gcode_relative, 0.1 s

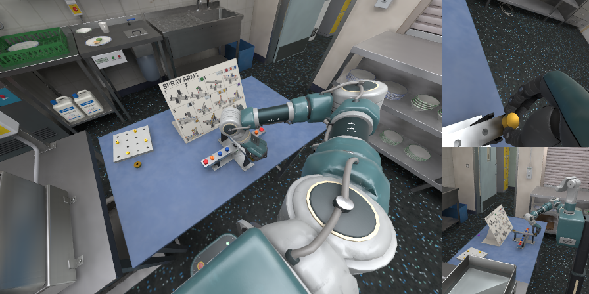R 310 -351 116, 1 -1 -100, -73 -69 0, 16, tips 13 30 124, 24 60 126, 6 62 125, -10 43 56, -22 42 51. Base. Head -35 54. Camera 112 -46 649, 48 -33 -81, -57 -82 0

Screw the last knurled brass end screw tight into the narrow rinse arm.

G91 G1 X-0.1 Y0.6 Z-0.1 A-0.1 B0.0 C-11.6 S1.1
